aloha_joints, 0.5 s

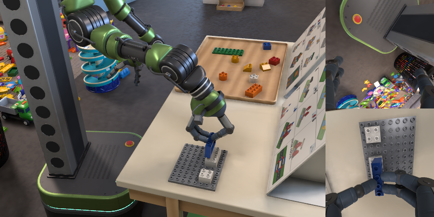R joints 34 19 74 18 -53 152, 573 -521 825, 4 -2 -100, -98 20 -4, 6, tips 0 -13 129, 12 10 131, -12 10 131. L joints 11 0 40 12 -109 18, 142 211 592, -50 -10 -86, -74 -47 48, 126, tips 0 75 145, 12 -74 147, -12 -74 147. Torso joints 670. Base. Camera 594 -1336 1478, -14 82 -56, 99 13 -6
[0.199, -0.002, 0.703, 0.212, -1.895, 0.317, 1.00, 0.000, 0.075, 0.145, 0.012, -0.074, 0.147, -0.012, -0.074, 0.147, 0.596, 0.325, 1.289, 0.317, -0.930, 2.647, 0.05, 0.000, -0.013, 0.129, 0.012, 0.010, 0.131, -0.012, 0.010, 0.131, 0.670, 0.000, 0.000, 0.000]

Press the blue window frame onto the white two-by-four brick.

[0.199, -0.003, 0.703, 0.212, -1.895, 0.317, 1.00, 0.000, 0.075, 0.145, 0.012, -0.074, 0.147, -0.012, -0.074, 0.147, 0.605, 0.314, 1.287, 0.347, -0.906, 2.636, 0.00, 0.000, -0.003, 0.124, 0.012, 0.002, 0.127, -0.012, 0.002, 0.127, 0.670, 0.000, 0.000, 0.000]
